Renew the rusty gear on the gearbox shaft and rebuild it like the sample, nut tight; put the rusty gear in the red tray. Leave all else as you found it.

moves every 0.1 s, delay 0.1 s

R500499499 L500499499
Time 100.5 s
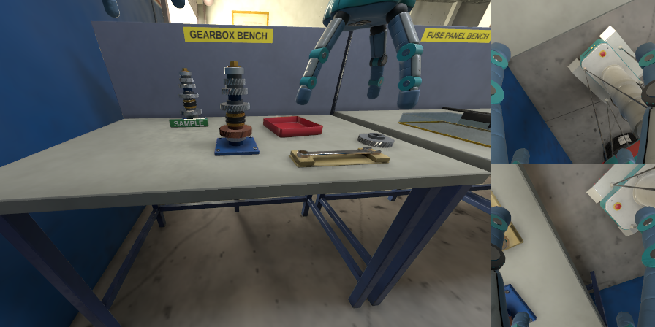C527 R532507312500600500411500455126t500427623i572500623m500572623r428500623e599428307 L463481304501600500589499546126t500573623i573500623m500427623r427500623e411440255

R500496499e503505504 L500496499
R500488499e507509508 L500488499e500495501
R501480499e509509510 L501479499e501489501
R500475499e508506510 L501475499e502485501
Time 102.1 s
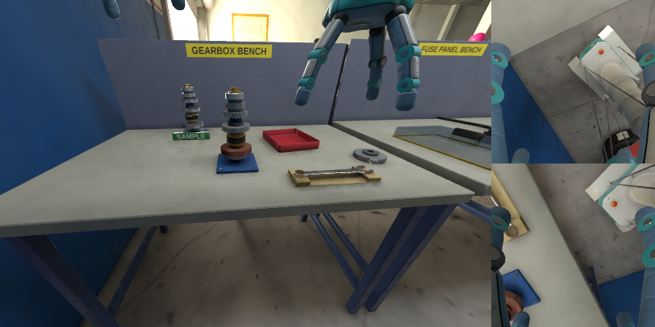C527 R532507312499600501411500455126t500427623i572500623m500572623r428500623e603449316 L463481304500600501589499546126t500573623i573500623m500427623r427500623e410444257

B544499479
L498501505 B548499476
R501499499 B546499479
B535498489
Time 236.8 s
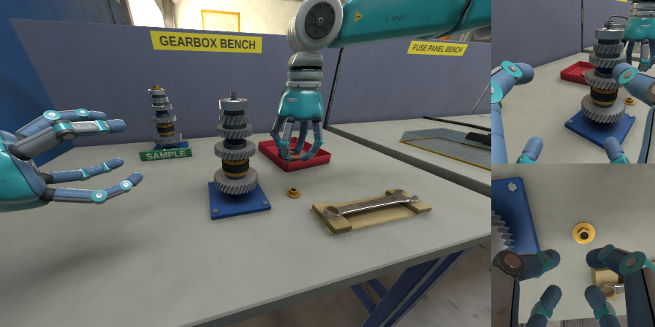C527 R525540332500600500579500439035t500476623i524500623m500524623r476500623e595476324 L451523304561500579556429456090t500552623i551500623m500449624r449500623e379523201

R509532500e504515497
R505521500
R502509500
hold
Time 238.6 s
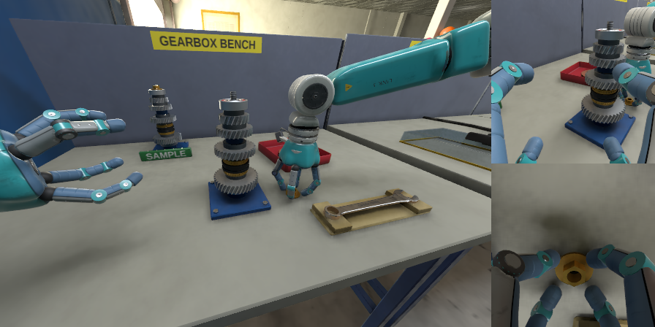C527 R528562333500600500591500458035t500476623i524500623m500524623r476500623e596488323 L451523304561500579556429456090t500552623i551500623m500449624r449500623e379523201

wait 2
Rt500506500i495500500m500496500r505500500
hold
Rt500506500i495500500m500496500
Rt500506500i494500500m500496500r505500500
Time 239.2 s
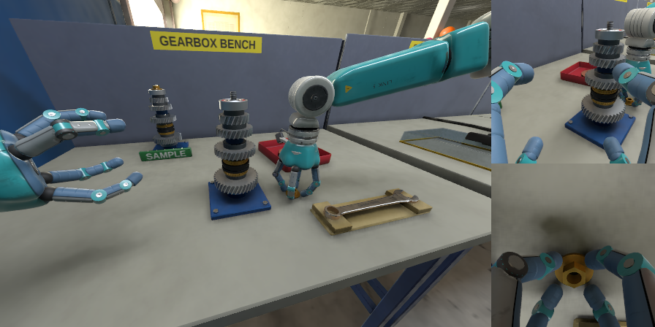C527 R528563333500600500591500458028t500480623i521500623m500522623r479500623e596488323 L451523304561500579556429456090t500552623i551500623m500449624r449500623e379523201

Rt500506500i495500500m500496500r505500500
Rt500506500i494500500m500496500r505500500
Rt500501499i499500499m500495500r500500499
Rt500505497i492500496m500494497r507500496
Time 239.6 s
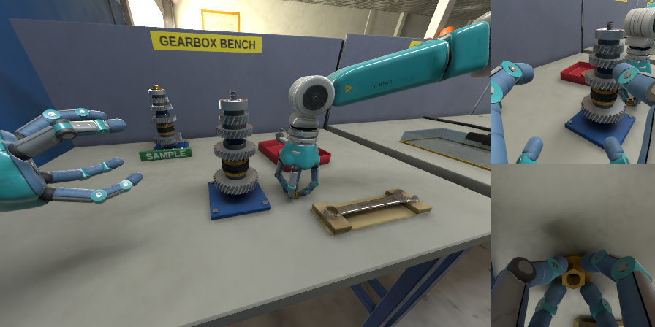C527 R528562333500600500591500458021t500485624i518500624m500519624r482500624e596488323 L451523304561500579556429456090t500552623i551500623m500449624r449500623e379523201

Rt500512493i483500491m500485492r516500491
Rt500517491i477500487m500479488r521500489
Rt500511494i484500491m500485492r515500492
Ri485500492
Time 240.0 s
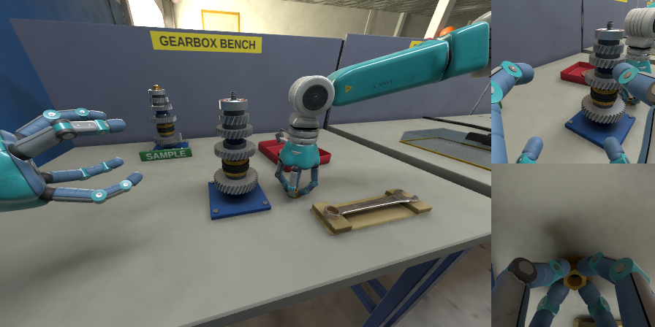C527 R528563333500600500591500457015t500487622i514500622m500516622r486500621e596488323 L451523304561500579556429456090t500552623i551500623m500449624r449500623e379523201

hold
Rt500511494i484500491m500485492r515500492
Rr516500492
R500494500t500512493i483500490m500484491
R500485500r517500491
R500473500501499500500i482500490m500483491
R500462499501497500500t500513493r518500490
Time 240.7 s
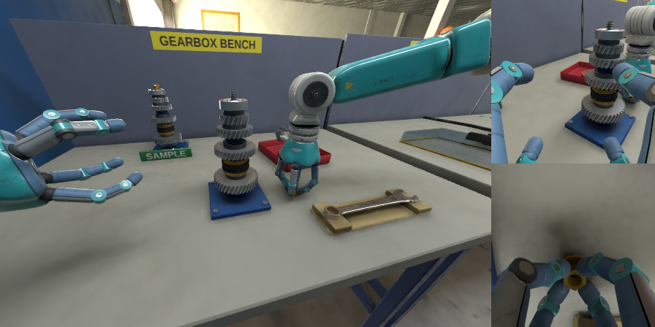C527 R528560333500600500590500457015t500487622i514500622m500516622r486500621e596487323 L451523304561500579556429456090t500552623i551500623m500449624r449500623e379523201

R498457499500491500500i481500489
R496459499500483500500m500482490r519500489
R494462499500475500500t500514492
R492465499500468500500i480500488m500481490r520500488
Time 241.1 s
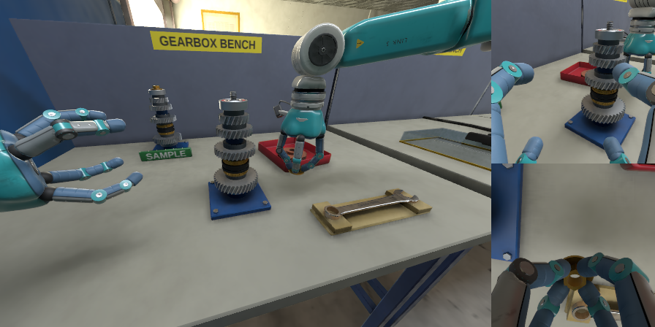C527 R527544333500600501595500470015t500488622i514500622m500516622r486500621e597479323 L451523304561500579556429456090t500552623i551500623m500449624r449500623e379523201

R491465499500463500500
R490465499500462500500i479500487m500481489
R490465499500462500500t500515491m500480489r521500487e491484504
R491466499500462500500e491484503 Le499496500
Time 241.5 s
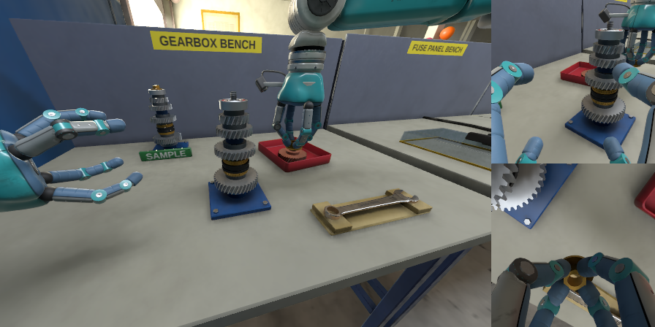C527 R523529333500600501598500521014t500488622i514500622m500515622r486500621e595472325 L451523304561500579556429456090t500552623i551500623m500449624r449500623e379523201

R491466498500462500500
R491466498499461500500
R490465499500461500500
R490466499500462500500
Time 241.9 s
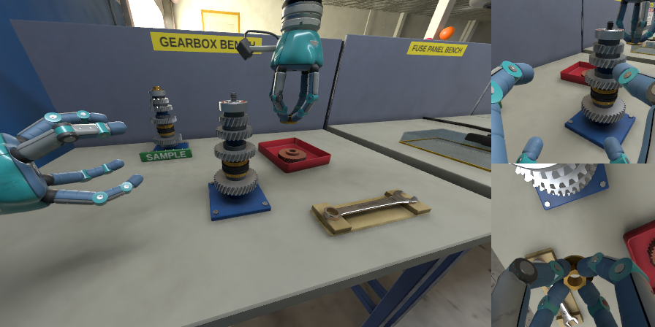C527 R519516332500600500571500570014t500488622i514500622m500515622r486500621e590467326 L451523304561500579556429456090t500552623i551500623m500449624r449500623e379523201

R488468499500461500500
R484472498500460500500
R479478497500460500500
R474484497500461500500
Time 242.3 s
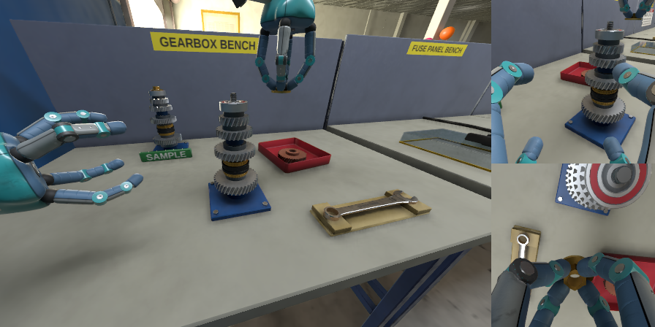C527 R514503332500600500521500598014t500488622i514500622m500515622r486500621e584463327 L451523304561500579556429456090t500552623i551500623m500449624r449500623e379523201

R470490497500461500500e469496505
R467494497500461501500e470488502
R469496497500461501500
R473497497501460501500
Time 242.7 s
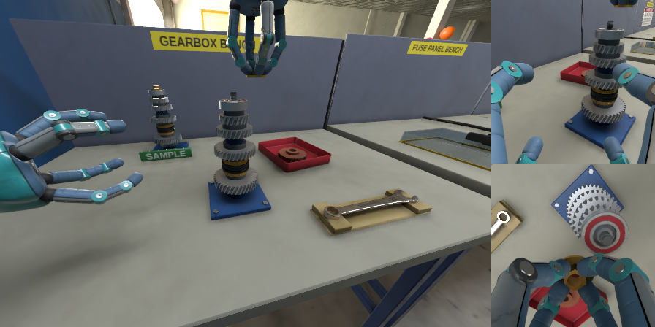C527 R499497331500600500458500591014t500488622i514500622m500515622r486500621e568459329 L451522304561500579556429456090t500552623i551500623m500449624r449500623e379523201

R482500498501458500500
R491503499500456500500
R498505499500459501500
R501505499500465501500
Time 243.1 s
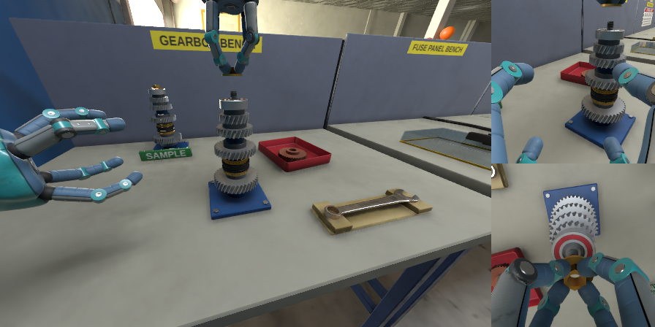C527 R493498330501600500417500556014t500488622i514500622m500515622r486500621e563460330 L451522304561500579556429456090t500552623i551500623m500449624r449500623e379523201

R501504499500475500500
R500506499500485500500
R500505499500493500500i479501487m499481489r522501486
R501502499
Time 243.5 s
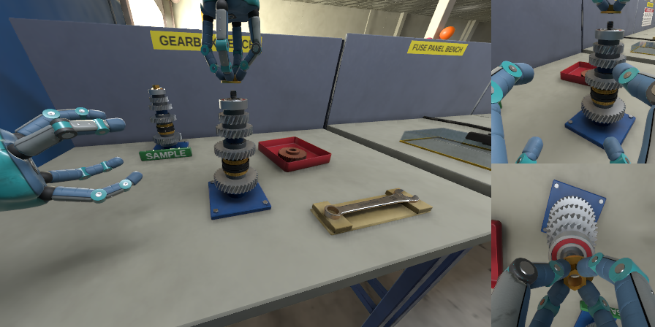C527 R493501330500600500402500520014t500488622i514500622m500515622r486500621e563463330 L451522304561500579556429456090t500552623i551500623m500449624r449500623e379523201

hold
hold
hold
R501500500500496500500
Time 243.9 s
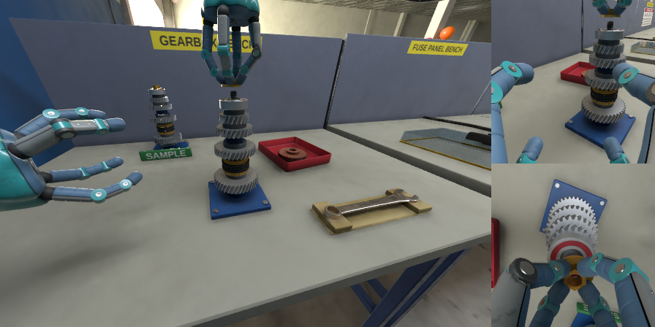C527 R493502330500600500402500518014t500488622i514500622m500515622r486500621e563464330 L451522304561500579556429456090t500552623i551500623m500449624r449500623e379523201

R502501501500493500500
R502502501500493500500
R501503501500494500500
R501504500500496500500
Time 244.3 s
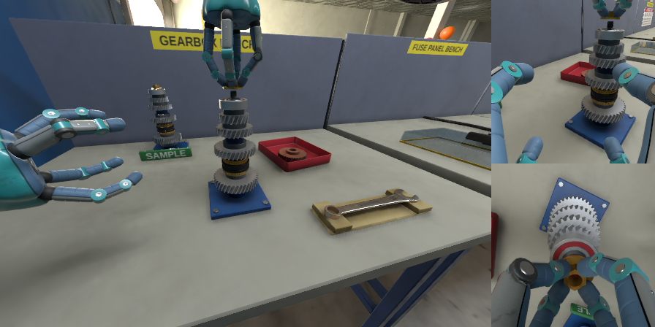C527 R493503331500600500400500510014t500488622i514500622m500515622r486500621e563464330 L451522304561500579556429456090t500552623i551500623m500449624r449500623e379523201

R501504499m499481490r522501486
R501504499
R500506499
Ri479501488m499481490r522501486
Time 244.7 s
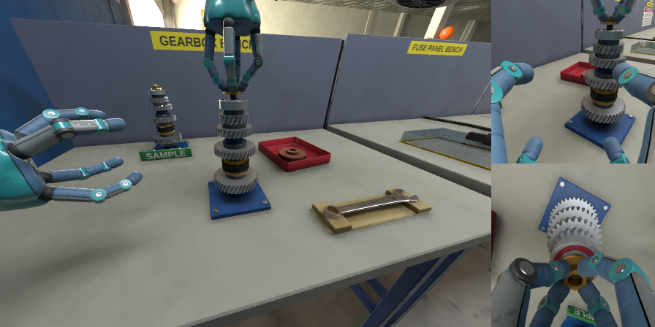C527 R493505331500600500400500507014t500488622i514500622m500516622r487500621e563466330 L451522304561500579556429456090t500552623i551500623m500449624r449500623e379523201

R500501500i479501488m499481490r522501486
Ri479501487m499481489
hold
R500501500500501500500
R499500500500506500500
R498499499500514500500
R498498499500533500500
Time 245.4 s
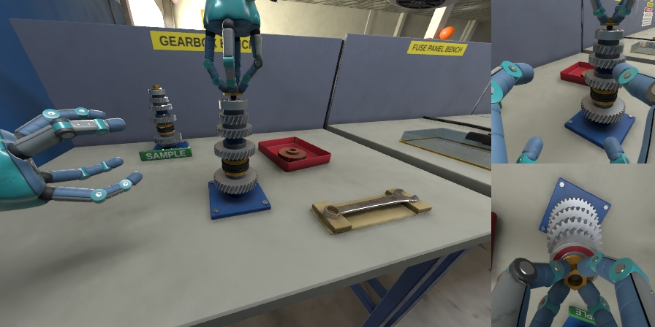C527 R493505331501600500401501510014t500488622i514500622m500515622r487500621e563466331 L451522304561500579556429456090t500552623i551500623m500449624r449500623e379523201

R498498499501551500500i479501487m499481489r522501485e502493499
R499498499501560500500i479501487m499482489r522501485 Le500498500
R499498500500562500500i479501488m499482490r522501486
R499499500500562501500i479501488m499482490r522501486
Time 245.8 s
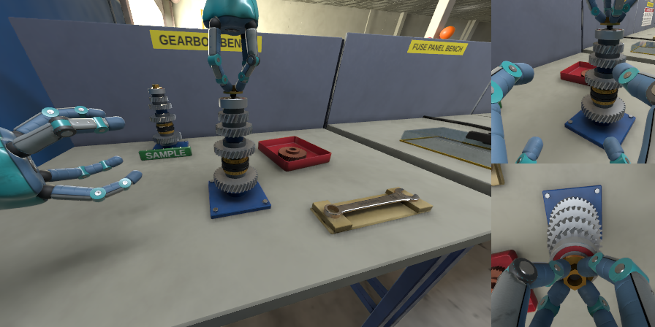C527 R493505331501600500427501568014t500488622i514500622m500515622r487500621e563463330 L451522304561500579556429456090t500552623i551500623m500449624r449500623e379523201

R499498500501563500500i479501487m499482490r522501485
R499498501501562500500
R499498501500562500500
R500498501500563500500
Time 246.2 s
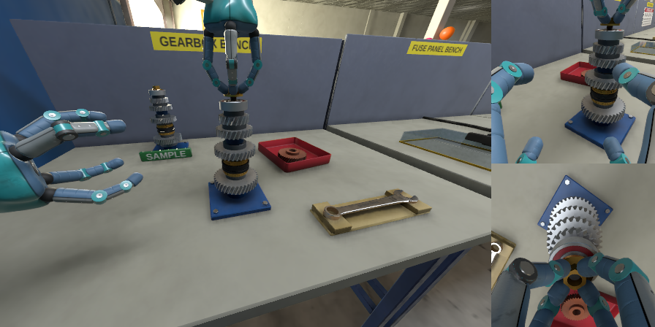C527 R493505330500600500517500598014t500488622i514500622m500515622r486500621e564462330 L451523304561500579556429456090t500552623i551500623m500449624r449500623e379523201

R500498501500563500500
R500498501501562500500i479501487m499482490r522501485
R501498501501562499500i479501487m499482490r522501485
R501498501500562499500i479501487m499482490r522501485
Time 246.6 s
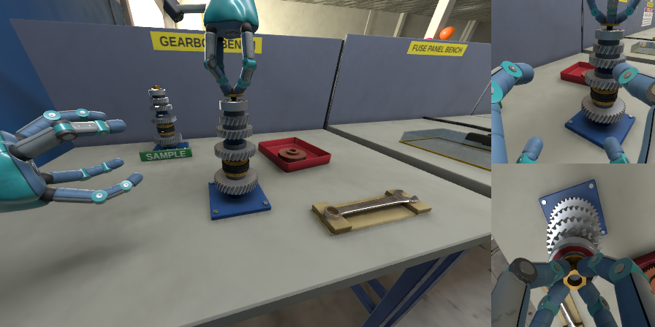C527 R493505330500600500588500547014t500488622i514500622m500515622r486500621e564460330 L451523304561500579556429456090t500552623i551500623m500449624r449500623e379523201

R501498501500562500500i479501487m499482490r522501485
R501498500500562500500t500514492i479501487m499482490r522501485
R501498500500562499500i479501487m499482490r522501485
R502498500500562499500i479501487m499482490r523501485
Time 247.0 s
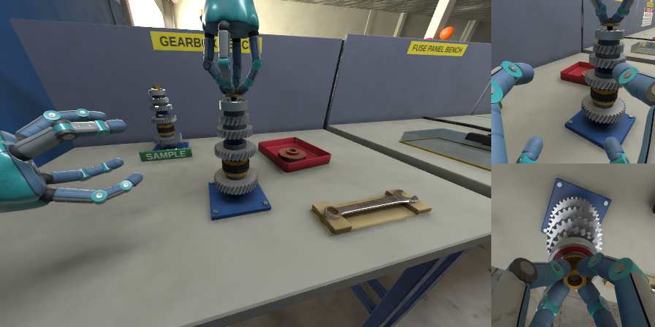C527 R493505331500600500596500471014t500488622i514500622m500515622r486500621e564458329 L451523304561500579556429456090t500552623i551500623m500449624r449500623e379523201

R502498499500561499500i479501487m499482490r522501485e501491498
R501498499500561500500i479501488m499482490r522501485
R501498499500561500500i479501488m499482490r522501485
R501498499500562500500i479501487m499482490r523501485
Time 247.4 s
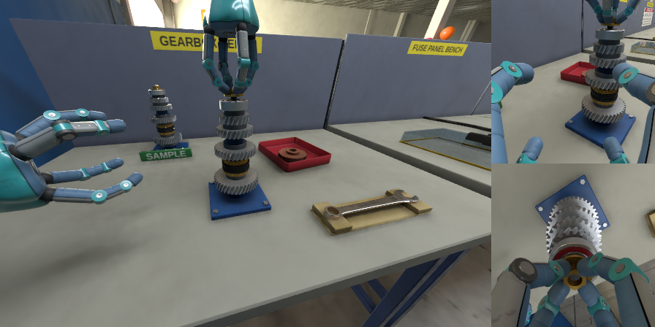C527 R493505331500600500526500404014t500488622i514500622m500515622r486500621e564455328 L451523304561500579556429456090t500552623i551500623m500449624r449500623e379523201

R501498498500562499500i479501487m498482490r523501485
R500498498500561500500i479501487m498482490r523501485
R500498498500561500500i479501487m498482490r523501485
R500498498500561500500i479501487m498482490r523501485
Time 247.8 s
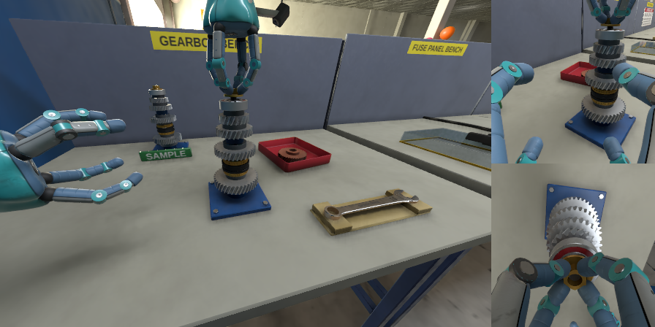C528 R493505331500600501441501419014t500488622i514500622m500515622r487500621e565452328 L451523304561500579556429456090t500552623i551500623m500449624r449500623e379523201

R499498498500557500500i479501487m498482490r523501485e499490497
R499498499500536500500i479501487m498482490r523501485
R499498499i479501487m498482490r523501485
R499498499500503501500i479501487m498482490r523501485
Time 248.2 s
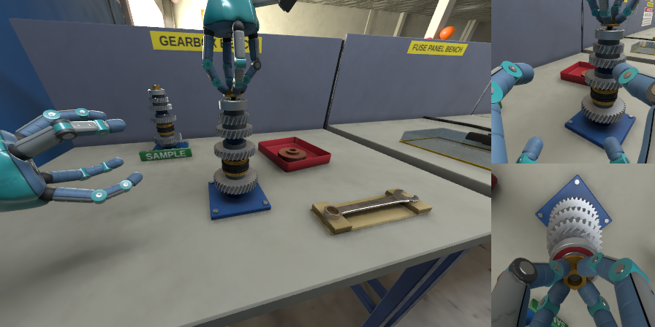C527 R493505331501600500404501471014t500488622i514500622m500515622r487500621e564449327 L451523304561500579556429456090t500552623i551500623m500449624r449500623e379523201

Ri479501487m498482490r523501485
Ri479501487m498482490r523501485
R499498499500499500500t500511494i483501491m499486493r518501489
R499498499500497500500t500504498i494500497m500495498r506500497
